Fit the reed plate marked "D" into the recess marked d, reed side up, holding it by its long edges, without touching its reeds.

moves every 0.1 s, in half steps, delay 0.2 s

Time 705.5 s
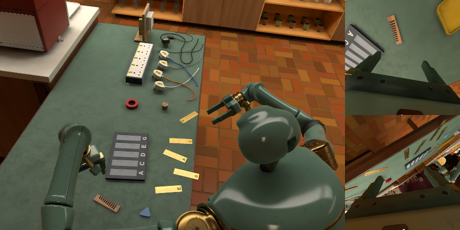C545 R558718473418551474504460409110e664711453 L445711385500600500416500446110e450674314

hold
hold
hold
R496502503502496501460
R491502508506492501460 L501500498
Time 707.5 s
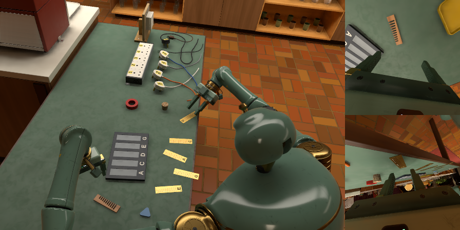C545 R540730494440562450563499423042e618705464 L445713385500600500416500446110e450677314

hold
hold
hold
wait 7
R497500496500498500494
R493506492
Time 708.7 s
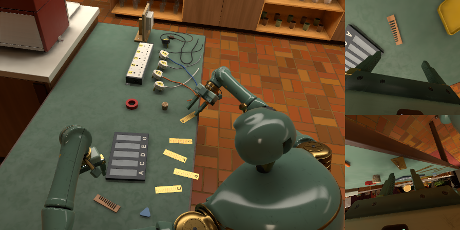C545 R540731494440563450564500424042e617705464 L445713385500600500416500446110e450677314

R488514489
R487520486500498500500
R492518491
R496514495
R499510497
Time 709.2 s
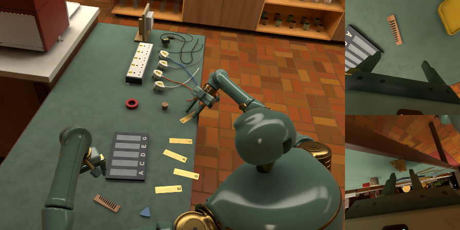C545 R537734492441563449566500425036e615707464 L445713385500600500416500446110e450677314

R501508498
R500506500
R500506500
R500508500501500498500
hold
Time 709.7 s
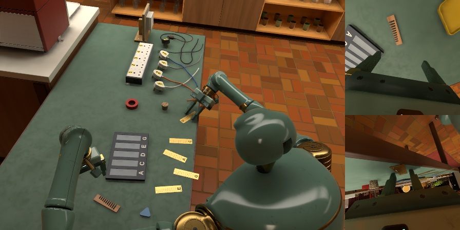C545 R537737492441562449566500425036e614708463 L445713384500600500416500446110e450677314

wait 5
R501508498501500498486
hold
hold
R500508500
R500504500
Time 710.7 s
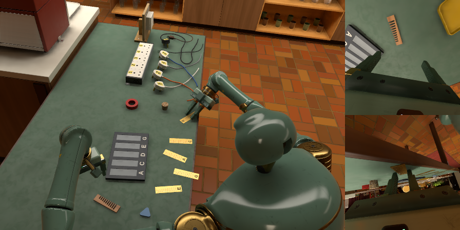C545 R537737492441562449566500425026e614708463 L445713384500600500416500446110e450677314

R500500500
R501496498
R501492498500502500500
R497486498500504500500
R495480497500508500500
R492476491500510500500
R486476485500510500500
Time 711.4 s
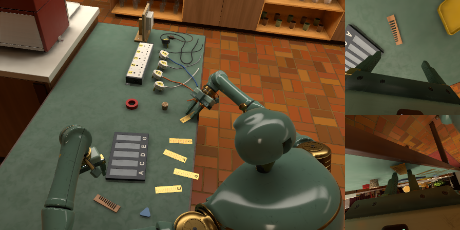C545 R537735492441563450565500424026e615708463 L445713385500600500416500446110e450677314

R480476482500510500500
R478480478499510502500
R476482477499510502500
R474484476500510500500
R474486476500508500500
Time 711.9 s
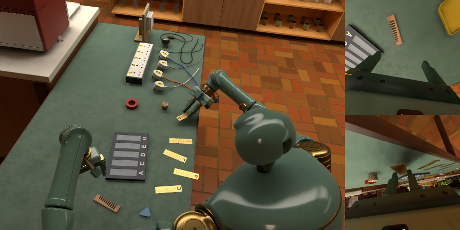C545 R532730488436563456557500418026e619710463 L445713385500600500416500446110e450677314

R474488474500508500500
R474488474500508500500
R474488474499506502500
R474490474499506502500
R472492473500506500500
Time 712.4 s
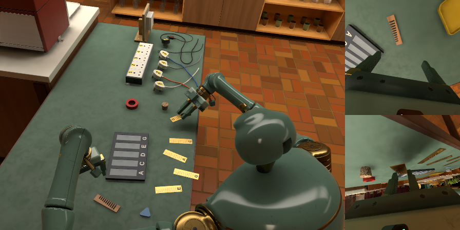C545 R525726482433563461550500413026e619712462 L445713385500600500416500446110e450677314

R472492473500508500500
R474492474502508501500
R474492474502506501500
R474494474500506500500
R472494473500506500500
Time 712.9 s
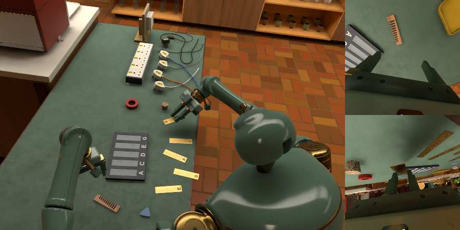C545 R517724475430563466544500410026e617713461 L445713385500600500416500446110e450677314

R472494473500506500500
R474494474500506500500
R474496474499506502500
R472496473499506502500
R474498474500506500500
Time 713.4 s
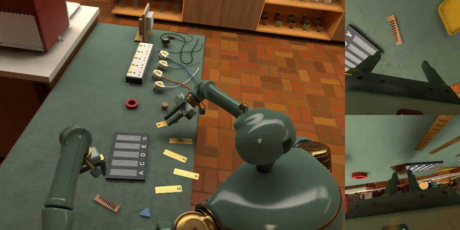C545 R510723468429563470539500408026e613714460 L445713385500600500416500446110e450677314

R472496473500506500500
R474496474502506501500
R474498474502506501500
R475498472500506500500
R475498472500506500500
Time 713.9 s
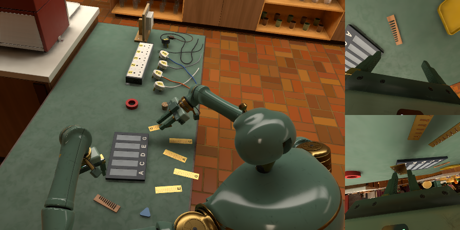C545 R502723461427563474534500406026e608715458 L445713385500600500416500446110e450677314

R472498473500506500500
R474498474500506500500
R474498474500506500500
R474500474500506500500
R474502474500506500500
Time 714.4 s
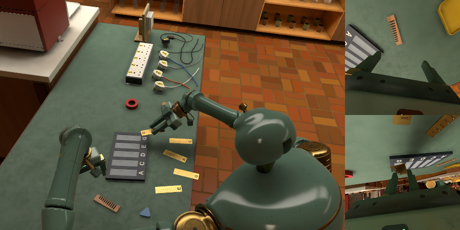C545 R494722454426563478529500404026e602715456 L445713385500600500416500446110e450677314

R475500475500506500500
R475500475500506500500
R475502475500506500500
R474502474501506503500
R475502475501508503500
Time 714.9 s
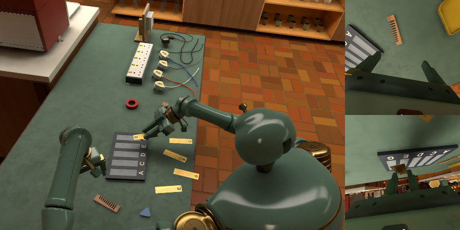C545 R487723447425563482524500403026e596715453 L445713385500600500416500446110e450677314

R475502475500508500500
R476502477500506500500
R476504477500506500500
R479506477500508500500
R478506478500508500500
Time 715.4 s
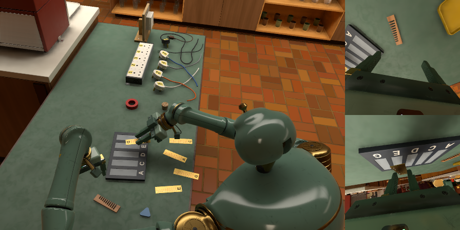C545 R480724441423563486518500402026e590715449 L445713385500600500416500446110e450677314

R478504478500508500500
R481506480500508500500
R483508481500508500500
R484508484502508501500
R486508485502508501500
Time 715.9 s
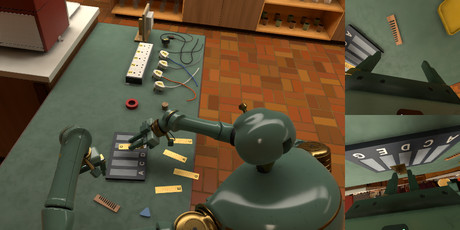C545 R474726435423563492510500401026e585716445 L445713385500600500416500446110e450677314

R488510489500510500500
R492510491500510500500
R496510495500508500500
R499508497
R500504500500504500500
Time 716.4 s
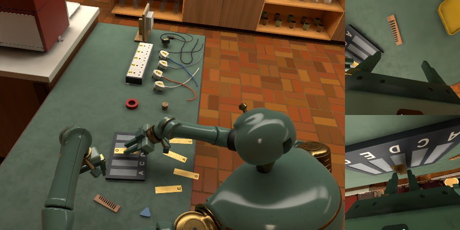C545 R470729432422563498502500400026e581717441 L445713385500600500416500446110e450677314

hold
hold
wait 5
R501500498
hold
hold
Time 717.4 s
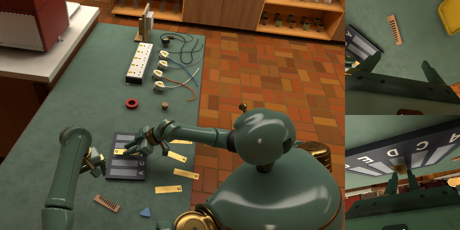C545 R470730432422563501499500400026e581718440 L445713385500600500416500446110e450677314

hold
R500504500
R497510501
R497512501
R500508500
R501506498501500503500
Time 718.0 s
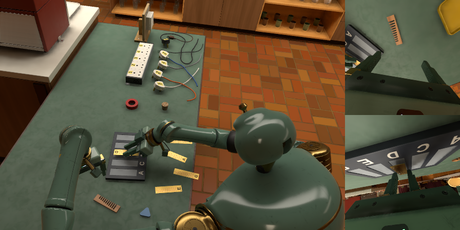C545 R469732432422563501499500400026e581718440 L445713385500600500416500446110e450677314

hold
hold
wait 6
R502500501
hold
hold
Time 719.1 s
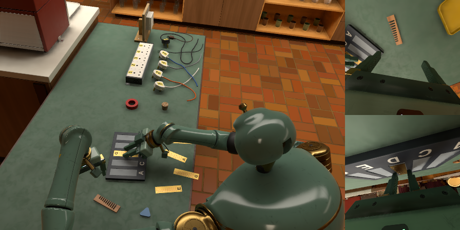C545 R469733432422562501499500400026e582720439 L445713385500600500416500446110e450677314

R501500498500500500510
R501500498500500500507
hold
hold
hold
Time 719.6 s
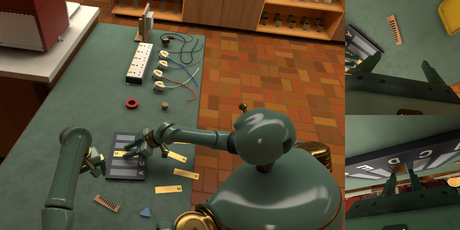C545 R469733432422562501499500400033e582720439 L445713385500600500416500446110e450677314

R503492499
R504482500500500500537
R512468500
R521456500
R534448501
R546448500
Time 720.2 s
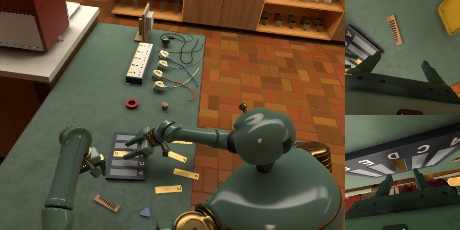C545 R470730432422562501499500400071e582719441 L445713385500600500416500446110e450677314

R553452500
R553456500
R541468500
R526480499
R513490498
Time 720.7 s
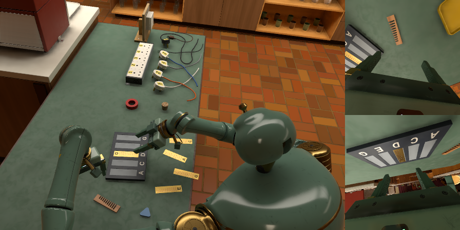C545 R482717432421562501499500400070e588717447 L445713385500600500416500446110e450677314

hold
hold
hold
hold
hold
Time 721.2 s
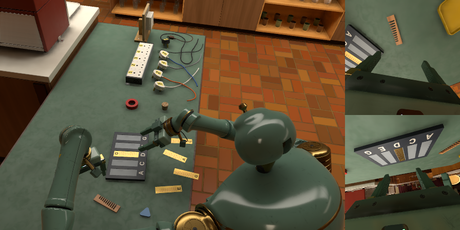C545 R486715432422562501499500400070e590716449 L445713385500600500416500446110e450677314

hold
hold
hold
hold
hold
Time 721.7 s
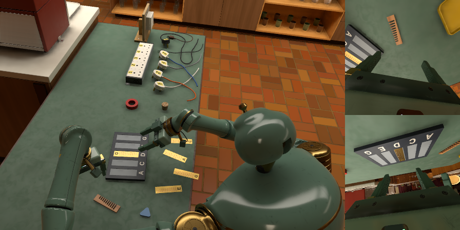C545 R485715432422562501499500400070e590716449 L445713385500600500416500446110e450677314

done
